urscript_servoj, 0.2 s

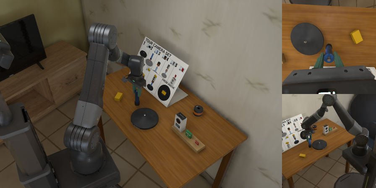R joints -43 48 84 0 48 -151, 486 313 119, 0 0 -100, -25 97 0, 31. Torso joints 440. Base. Camera -45 -709 1165, 35 65 -68, 88 -48 0
servoj([-0.7554, 0.8463, 1.4589, 0.0033, 0.8333, -2.6368])
rq_move(183)
set_torso([0.440])
set_base([0.000, 0.000, 0.0000])

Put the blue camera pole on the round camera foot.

servoj([-0.7203, 0.7529, 1.5009, 0.0034, 0.8864, -2.7067])
rq_move(255)
